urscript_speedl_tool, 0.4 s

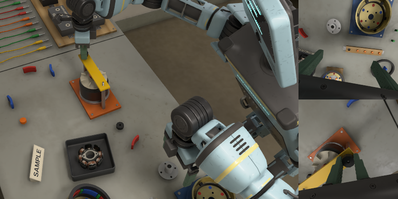R -157 875 936, 0 100 1, -9 -1 100, 25. L 146 811 467, -1 100 0, 41 1 -91, 110. Base. Camera 1029, 7 76 64, 100 -9 0

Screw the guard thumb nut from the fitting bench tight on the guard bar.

speedl(in_tool([0.000, 0.000, 0.000, 0.01, -0.01, 2.15]), a=5) # right
rq_move(255) # right
speedl(in_tool([0.000, 0.000, 0.000, 0.00, 0.00, 0.00]), a=5) # left
rq_move(0) # left
set_base([0.000, 0.000, 0.000])
